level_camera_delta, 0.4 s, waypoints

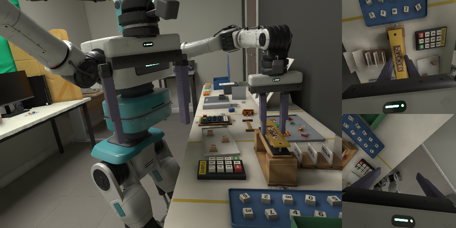R -48 137 389, 0 100 0, -88 -1 -47, 128. L 275 259 589, 0 100 0, -98 0 19, 40. Base. Camera 378, -3 29 96, 99 12 0

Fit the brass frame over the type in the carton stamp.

R500500500 L500509500500500500491 B500500500
